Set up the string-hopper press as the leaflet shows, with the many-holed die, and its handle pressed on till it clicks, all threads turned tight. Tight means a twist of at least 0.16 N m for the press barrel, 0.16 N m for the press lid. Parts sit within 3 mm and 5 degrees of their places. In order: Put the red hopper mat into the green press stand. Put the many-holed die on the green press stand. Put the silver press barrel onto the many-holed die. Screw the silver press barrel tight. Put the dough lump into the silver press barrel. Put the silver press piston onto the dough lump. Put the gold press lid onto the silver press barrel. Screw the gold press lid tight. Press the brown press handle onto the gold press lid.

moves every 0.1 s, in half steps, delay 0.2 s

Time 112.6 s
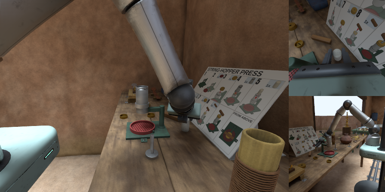C514 R545560383534562571590500457030e475449328

hold
R500500500500500500493
hold
hold
hold
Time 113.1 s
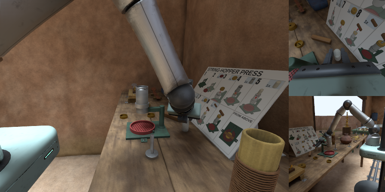C514 R545560383534562571590500457025e475449328

hold
R497482500
R494462500
R480438502500498500500
R466422501500496500500
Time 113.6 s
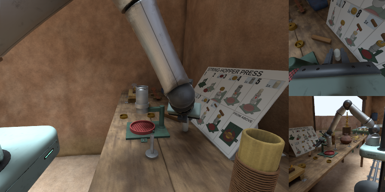C514 R544557383534562571590500457023e473446327

R453412502500496500500
R449410503500496500500
R445410501500496500500
R442412501500496500500
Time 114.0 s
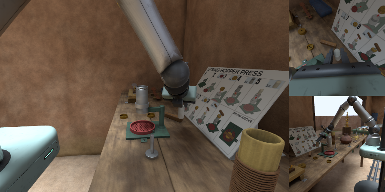C514 R538542383532562572591500459023e463437323

R440414502
R438416502500496500500
R432420502500496500500
R428428503501494501500
